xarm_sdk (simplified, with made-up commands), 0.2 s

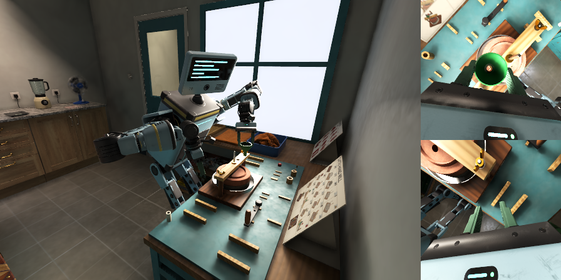R 350 -298 204, 17 19 -97, 74 -67 0, 39. L 445 -2 255, 24 -40 -88, -86 -51 0, 63. Base. Camera 800 -944 651, -49 79 -35, 85 53 1
right.set_servo_cartesian([349.8, -298.2, 204.3, -179.9, -15.1, 47.8])
right.set_gripper_position(298)
left.set_servo_cartesian([444.8, -2.4, 255.4, -179.9, -28.1, -59.4])
left.set_gripper_position(483)
base.move(0.0, 0.0, 0.0)

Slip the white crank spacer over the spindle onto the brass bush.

right.set_servo_cartesian([336.1, -341.4, 188.3, -179.9, -15.1, 56.8])
right.set_gripper_position(321)
left.set_servo_cartesian([417.5, -18.6, 246.4, -179.8, -28.1, -60.1])
left.set_gripper_position(460)
base.move(0.0, -0.2, 0.0)
